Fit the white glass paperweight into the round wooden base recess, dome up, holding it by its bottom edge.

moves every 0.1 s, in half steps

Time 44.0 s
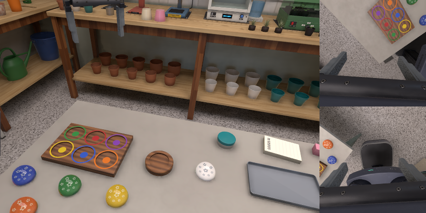C536 R372548277500600500415500448110e296487298 L461547388500600500415500448110e383487381

R496498500 L496498500
L508506492498496498500
L529520481496492498494
L551538466494488496500
L565550456494482494491
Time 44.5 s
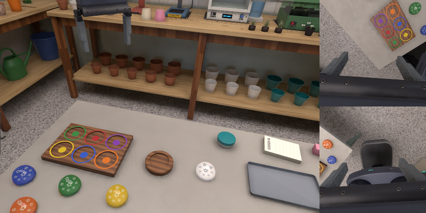C536 R371548277500600500415500448110e296487298 L469553383502600497418500442101e388488381

L574556450492480494500
L578556448492480492496
L578556448492480492500
L580558446492478492497
L580556448492478490500
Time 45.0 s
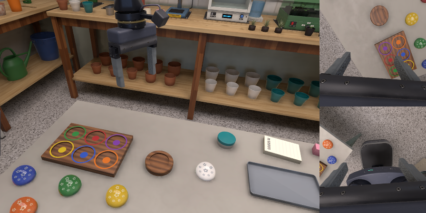C536 R371548277500600500415500448110e296487298 L490568368509599491431500428094e406495381

L580556450492478490496
L575556452492480490500
L578560450492480490497
L578560450494478490500
L575560454494478490496
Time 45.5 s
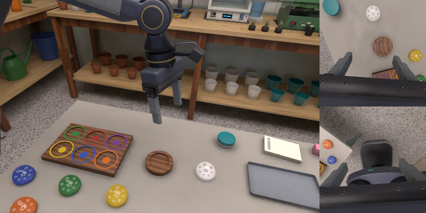C536 R372548277500600500415500448110e296487298 L510584355518598488446500416083e423506376

L575564454494480488500
L573564454494480488497
L571564456496480488500
L569564458496480490500
L559556466498484492500
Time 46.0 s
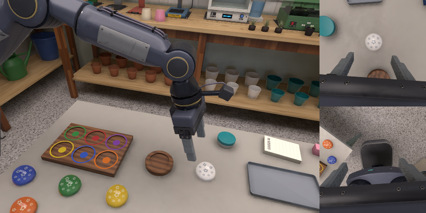C536 R372548277500600500415500448110e296487298 L529602343528595488462499408080e437522367

L545544473498492494500
L526526485
L510510494500500498497
L500498500500500498497
hold
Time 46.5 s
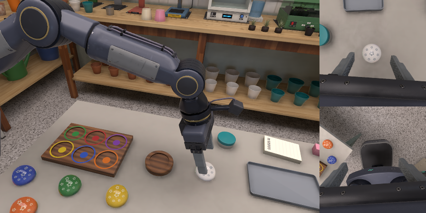C536 R371548277500600500415500448110e296487298 L534607340530595488464500407077e442531363

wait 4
L496496500
L496494502
L496494502
hold
hold
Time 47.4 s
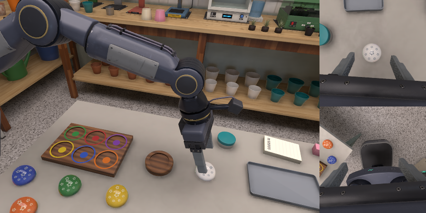C536 R371548277500600500415500448110e296487298 L534607340530595488464500407077e442530363

L498500500
L504520498
L508540498
L510548498
L508540498
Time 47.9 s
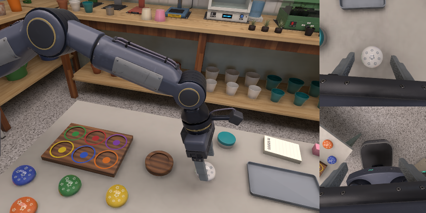C536 R372548277500600500415500448110e296487298 L536615339530595488464500407077e444535362

L506530498
L502522500
L500510500
L498502500
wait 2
L498496502500500500460
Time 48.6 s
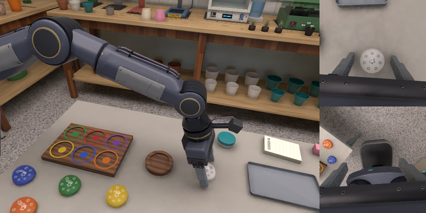C536 R371548277500600500415500448110e296487298 L537619339530595488464500407077e446539362

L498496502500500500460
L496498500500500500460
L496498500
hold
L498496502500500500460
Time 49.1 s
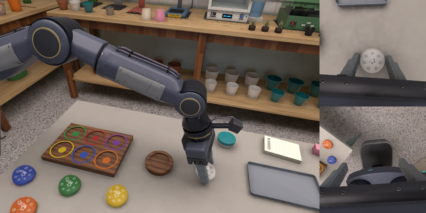C536 R371548277500600500415500448110e296487298 L537619339530595488464500407054e446539362

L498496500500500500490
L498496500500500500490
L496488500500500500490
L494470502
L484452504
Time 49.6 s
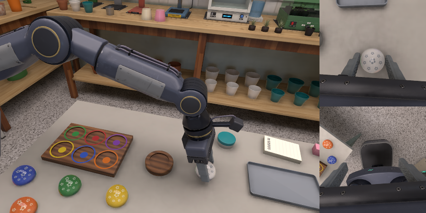C536 R372548277500600500415500448110e296487298 L537617339530595488464500407054e445538362

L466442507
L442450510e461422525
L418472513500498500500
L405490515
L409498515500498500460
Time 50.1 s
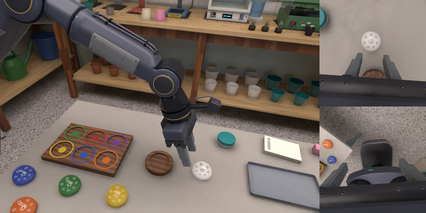C536 R371548277500600500415500448110e296487298 L521608342531594488465500406044e435518367

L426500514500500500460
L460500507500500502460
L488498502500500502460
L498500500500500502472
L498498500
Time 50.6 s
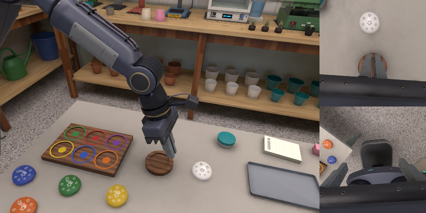C536 R372548277500600500415500448110e296487298 L512608344530595489465500406000e429512370

hold
L502498500500500500540
L520498499500500500540
L544496495500500500540
L564496492500502500540
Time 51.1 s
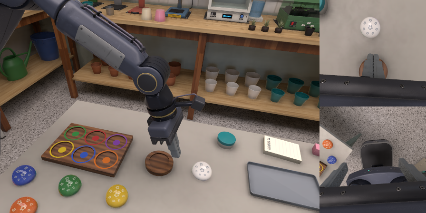C536 R371548277500600500415500448110e296487298 L517608343530595489465500406008e432515369

L572496490500502498540
L566496492500502498540
L552496496500500498540
L528496499500500498527
L508496498
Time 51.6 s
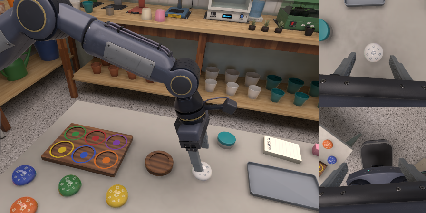C536 R372548277500600500415500448110e296487298 L532608341530595488464500407078e441528365

hold
hold
L502518498
L508536494
L508544492
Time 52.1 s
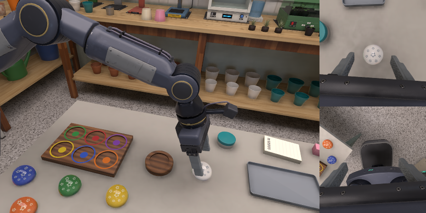C536 R371548277500600500415500448110e296487298 L533612340530595488464500407078e442531364

L506538494
L504530498
L502520500
hold
L498500500
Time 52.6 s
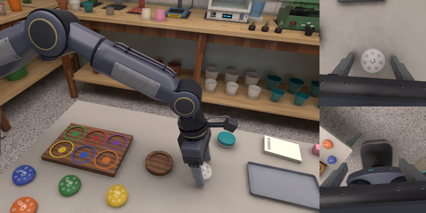C536 R372548277500600500415500448110e296487298 L534619339531594488464500407078e445536363

hold
hold
L498498500500500500460
L498496500500500502460
L498496500500500500460
hold
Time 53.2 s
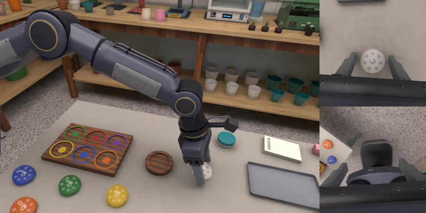C536 R372548277500600500415500448110e296487298 L535619339530595488464500407061e445536363

L496498500500500500460
L496498500500500500460
L496498500500500500490
L498498500500500500490
L498488500500500500490
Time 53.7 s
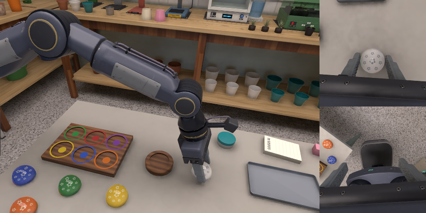C536 R371548277500600500415500448110e296487298 L534619339530595488464500407053e445536363

L496472500
L486454504
L468444507
L446448510
L424468514500498500500
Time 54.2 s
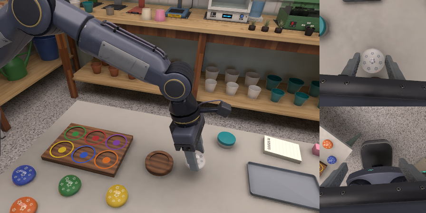C536 R371548277500600500415500448110e296487298 L527609341531595489464500407053e439525365

L411486515
L416494513
L428500514
L440504512
L452510509
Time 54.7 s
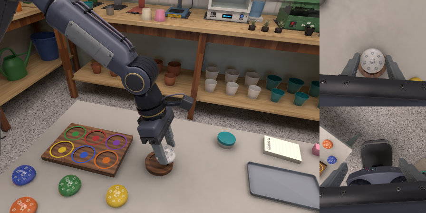C536 R371548277500600500415500448110e296487298 L508609345531594489465500406053e428510370

L468516505
L484514504
L494506502
hold
hold
hold
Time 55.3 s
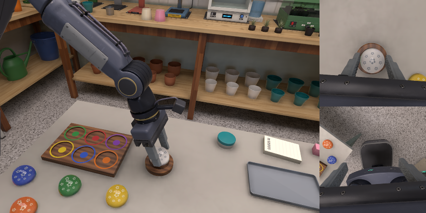C536 R372548277500600500415500448110e296487298 L505612345530595489465500406053e427509370

L498502502
L498508504
L498512502
L496512500
L496510500
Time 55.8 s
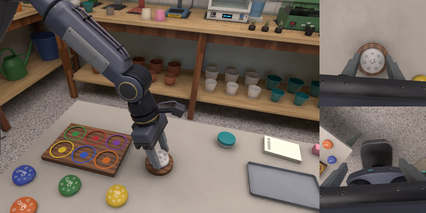C536 R372548277500600500415500448110e296487298 L505615345530595489465500406053e428510370

L498508500
L498504502
hold
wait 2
L498498500500498500515
L498496500
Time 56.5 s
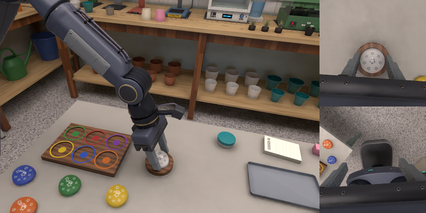C536 R371548277500600500415500448110e296487298 L505616345530595489465500406053e429511370

hold
hold
hold
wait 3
L496484500500500500504
L496458500
